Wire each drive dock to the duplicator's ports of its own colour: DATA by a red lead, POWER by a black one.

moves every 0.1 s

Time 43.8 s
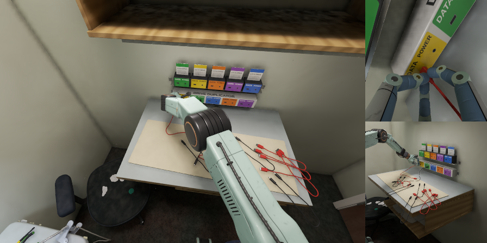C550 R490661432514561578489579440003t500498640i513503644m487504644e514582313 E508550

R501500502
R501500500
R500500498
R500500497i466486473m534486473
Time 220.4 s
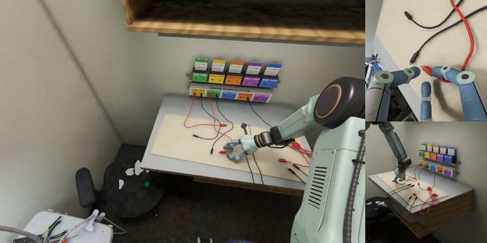C550 R556672348430570514569571486022t500480645i516509645m484509645e581552301 E508550

R508496500501487506500t500518492i479488488m520488488
R507497500501489506500t500497502i503502502m497502502
R504499500500493504500
Rm489507506
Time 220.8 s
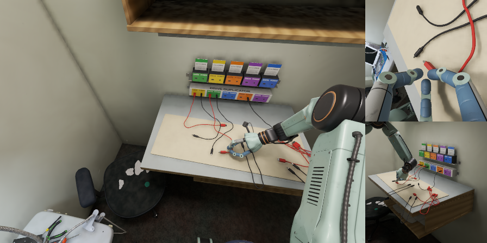C550 R558671348424564503564576497017t500482646i513508645m486508645e584558303 E508550

hold
Rt500499500
R499500500
R495502500
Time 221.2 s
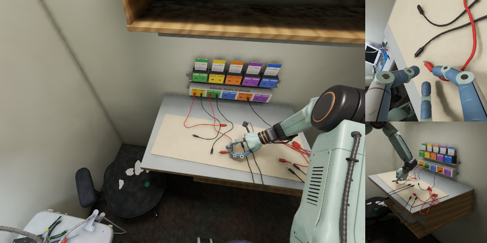C550 R558671348423564503564577497026t500478647i518511647m482511646e584558304 E508550

R489504500500499500500
R487506501
R488507501500499500500
R492509500
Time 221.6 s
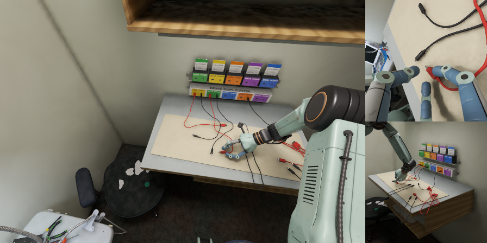C550 R553673348423564502564577498026t500478647i518511647m482511646e582559305 E508550

R495510500
R498510500
R499508500
R500507500
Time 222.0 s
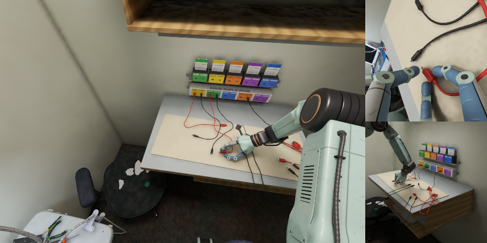C550 R552677348423564502564577498026t500478647i518511647m482511646e582562307 E508550

R500505500
R500504500
hold
Ri501503501m500503501
Ri501504501m500504501
Rt500501500i490497501m510497501
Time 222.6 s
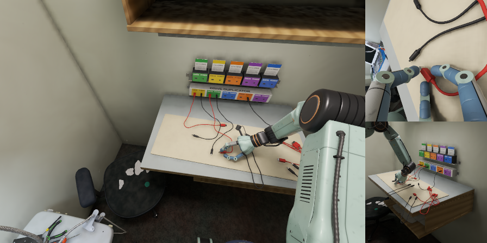C550 R552678348423564502564577498025t500478647i518508646m482508646e582563307 E508550

Ri482492493m518492493
hold
Ri488495493m512495493
Ri488499495m511499495
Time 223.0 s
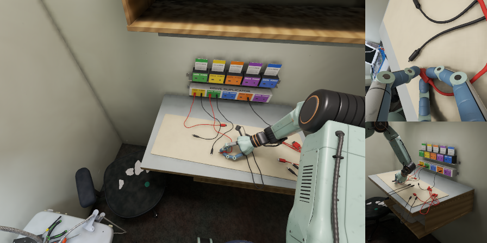C550 R552679348423564502564577498013t500479647i511502645m489502644e582563307 E508550

Rm511500496
hold
hold
hold
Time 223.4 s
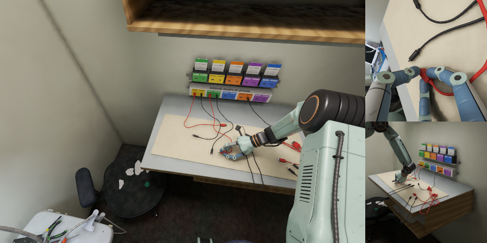C550 R552679348423564502564577498013t500479647i511503645m489503645e582563307 E508550

hold
R500498500
R500496500
R500492500
R500489500
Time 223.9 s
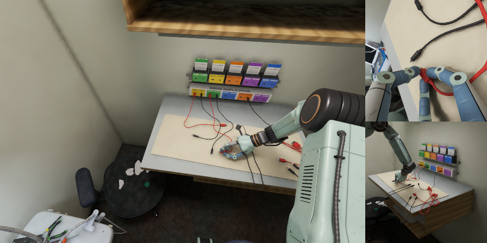C550 R552677348423564502564577498013t500479647i511503645m489503645e582562307 E508550

R500486500
R500483500
R500482500
R500484500
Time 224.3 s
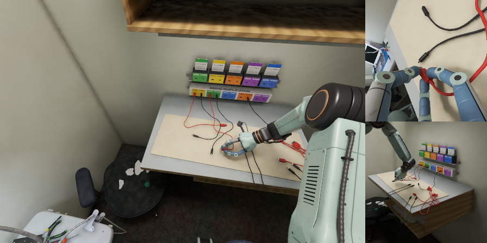C550 R552670348424564502564576498013t500479647i511503645m489503645e581556304 E508550

R500491499
R500497500
hold
hold
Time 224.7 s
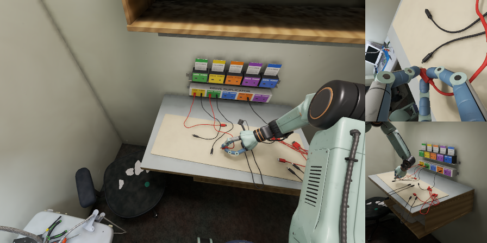C550 R552667348423564502564577498013t500479647i511503645m489503645e580555303 E508550

hold
Ri486495492m515495492
Ri480493487m520493487
hold
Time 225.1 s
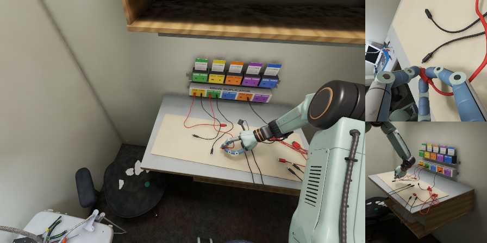C550 R552667348423564502564577498012t500479647i511500644m490500644e580555303 E508550

Ri480496488m519496488
Rt500500499
hold
Rt500501498
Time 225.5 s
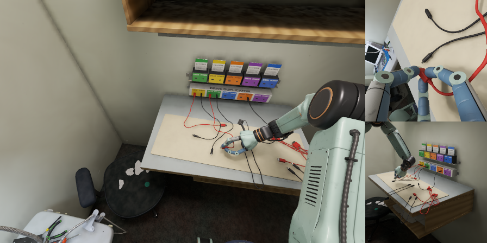C550 R552667348423564502564577498013t500478646i511500644m490500644e580555303 E508550

hold
hold
hold
R500491500
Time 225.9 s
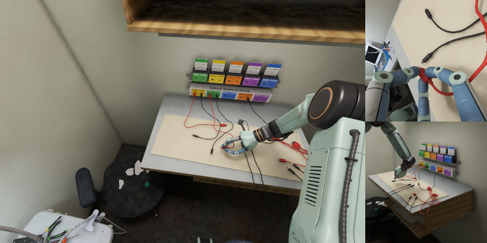C550 R552667348423564502564577498012t500479645i511500644m490500643e580555303 E508550

R500482500
R500480500
R500484500
R500491500
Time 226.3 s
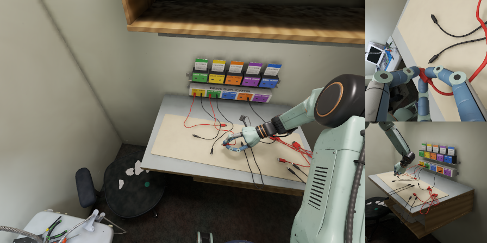C550 R552660348424564502564576498012t500479645i511500644m490500643e579550301 E508550

R500497500
hold
hold
B504501500
B516503500
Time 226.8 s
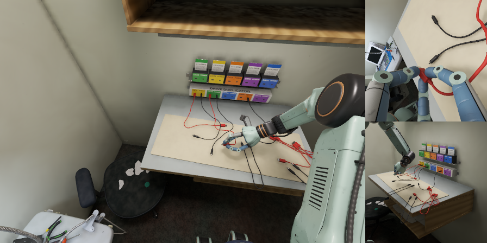C550 R552659349423564502564577498012t500479645i511500644m490500643e579549301 E508550

B531507500
B545511500
B552513500
B550512500
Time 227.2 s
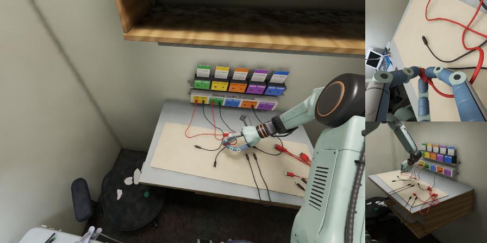C550 R552660348423564502564577498012t500479645i511500644m490500643e579549296 E508550

B544510500
B531507500
Rt500501503 B514504500
Rt500502503
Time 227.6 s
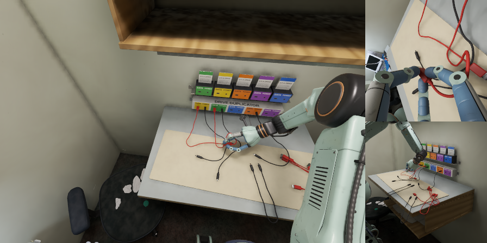C550 R552660348423564501564577498012t500479647i511500644m490500644e579549299 E508550

Rt500503503
Rt500502501
Rt500501499
Rt500500496
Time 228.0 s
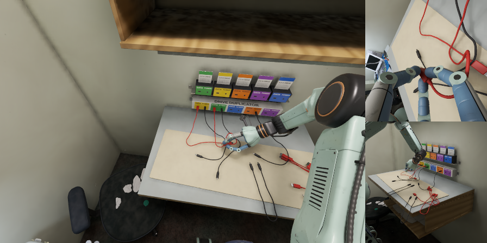C550 R552659348423564502564577498011t500480648i511500644m490500644e579549300 E508550

hold
hold
Rt500500501
hold
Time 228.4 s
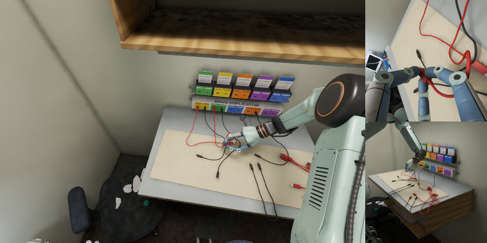C550 R552659348423564502564577498012t500479646i511500644m490500643e579549300 E508550

Rt500501502
R497495502502502495500t500502501
R493489505505505489500t500502500
R490486507507506487500t500502499
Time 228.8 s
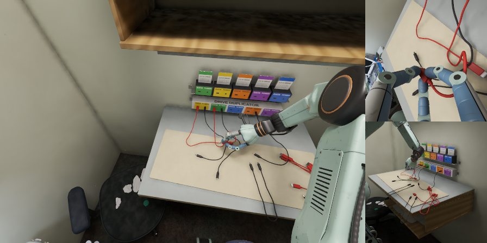C550 R550657350431572508572570498012t500480648i511500644m490500644e575544298 E508550

R489486508507506486500
R489487509507506486500
R489488509508506486500
R488488510508506486500
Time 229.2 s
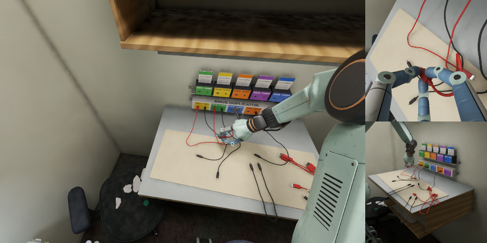C550 R546652354448583522585553498012t500480647i511500644m490500644e566532290 E508550

R487488510508505486500
R486489511509505487500
R485490511509505487500
R484490512509506487500
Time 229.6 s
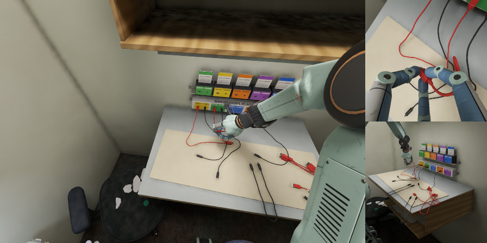C550 R541647359468587536593536497012t500480647i511500644m490500644e556525283 E508550

R484490513510506487500
R484491513510505487500
R484491513510505487500
R483491513510506487500
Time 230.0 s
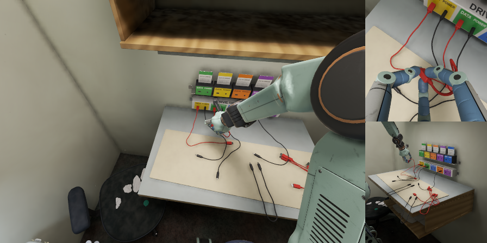C550 R535643365488585551598518492012t500480647i511500644m490500644e548522280 E508550

R482490515512507487500
R481490516513507487500
R480490517514507487500
R481490516514507488500
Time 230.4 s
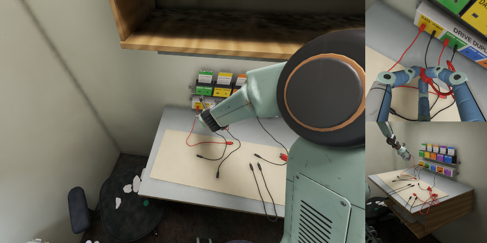C550 R528640371508576564599503485012t500480647i511500644m490500644e539523280 E508550

R482490515513507489500
R483492515513508489500
R484493516514509489500
R485494516514509489500
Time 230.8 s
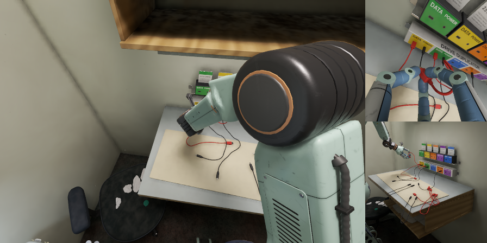C550 R521635379530558576595489471012t500480647i511500644m490500644e528529285 E508550

R487495516514509490500
R490496517514510491500
R493498518514511492500
R494499518514511492500
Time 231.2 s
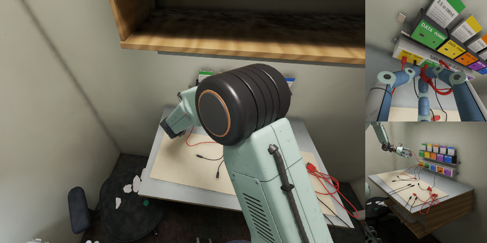C550 R517633387549537579587484454012t500480647i511500644m490500644e518540292 E508550

R495500518514511493500
R497501518514512494500
R499502516514512494500
R500503515514512495500
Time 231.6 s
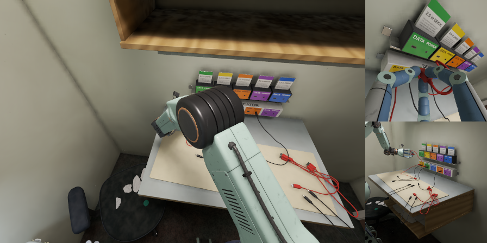C550 R517633394565516574576488436012t500480647i511500644m490500644e510556300 E508550

R500503515514512496500
R501503515514511498500
R501503515514510499500
R502503519509506499500
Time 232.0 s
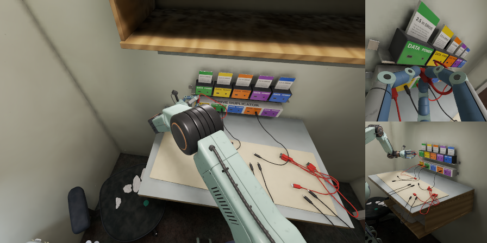C550 R518634401577500564564500423012t500480647i511500644m490500644e505574307 E508550

R503504522503502499500
R504502516
hold
hold
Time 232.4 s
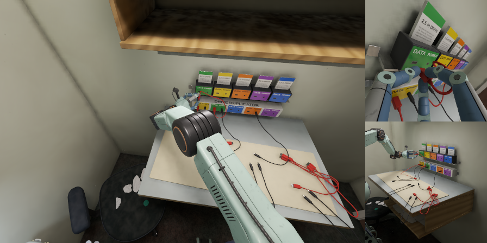C550 R519634406578499563563500422012t500480647i511500644m490500644e506581309 E508550

R499500500
hold
hold
R502501504501495500500
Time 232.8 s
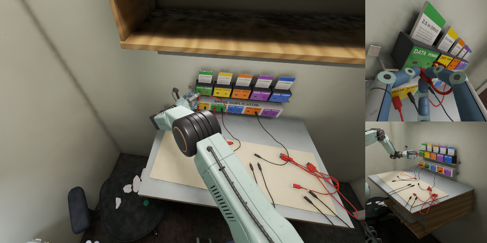C550 R519634407577499564564500423012t500480647i511500644m490500644e506581309 E508550

R504501507502491500500
R504501505501493500500
R502500502
hold
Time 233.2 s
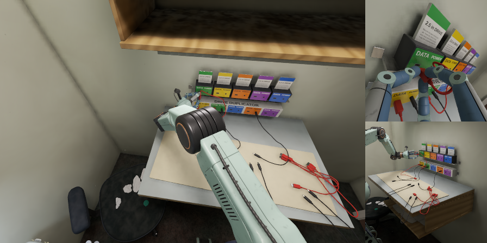C550 R520635409572498570570501428012t500480647i511500644m490500644e508578309 E508550

hold
hold
R500499500500500499500
R500499501
R500500502
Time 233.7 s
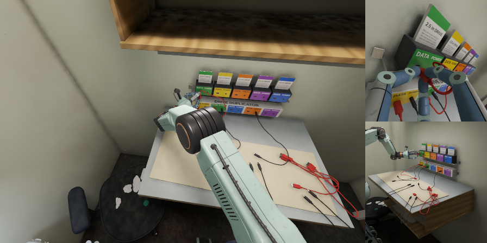C550 R520635409572497570570501428012t500480647i511500644m490500644e508578309 E508550

R500500503
R501500503
R501500503
R500500503
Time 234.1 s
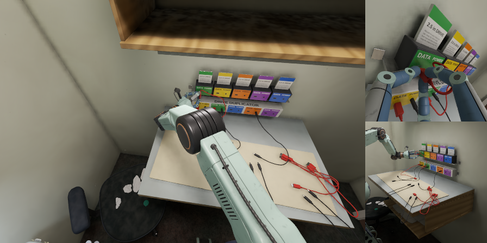C550 R520635410572497570570501428012t500480647i511500644m490500644e508579310 E508550

R500500503
R501500504
R501500505
R501500505
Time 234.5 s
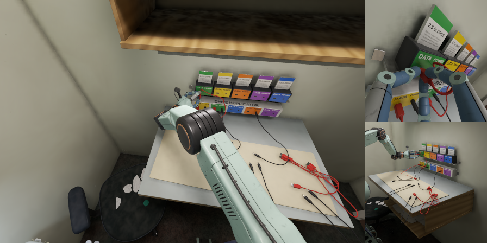C550 R520635411572497570570501428011t500480647i510501644m490501643e508580310 E508550

R501500506
R501500507
hold
hold
hold
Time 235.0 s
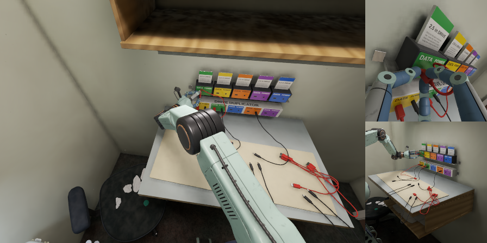C550 R520634412572497570570501428011t500481647i510502644m490502643e509581311 E508550

R502500505500498504500t500496500
R502500505501497507500t500495500
R502500505501496506500t500494500
R501500506500496501500t500494500
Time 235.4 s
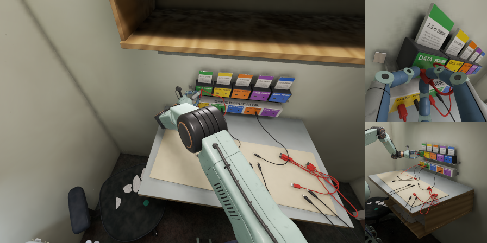C550 R520634412569501572572506431012t500479646i510502644m490502643e509577310 E508550

R500501506499500493500t500495501
R500501507498504487500t500497502
R500502507499505490500
R501501507500503497500t500501503
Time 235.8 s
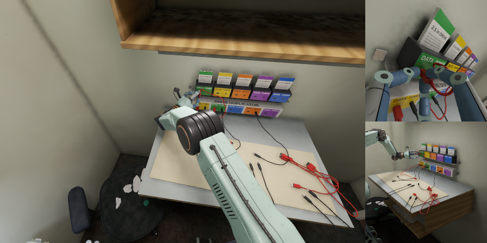C550 R520635412572494569569496428012t500480645i510502644m489502643e508583311 E508550

R502500506501498506500
R503499506501494511500t500499504
R503499507501496506500t500495504
R502500507500501498500t500491503
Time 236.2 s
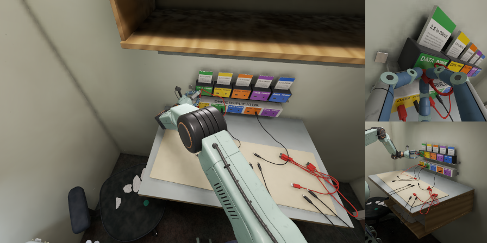C550 R520634413569499572572503431009t500484647i510502644m489502644e509579311 E508550

Rt500486502
R503500507500501499500
hold
hold
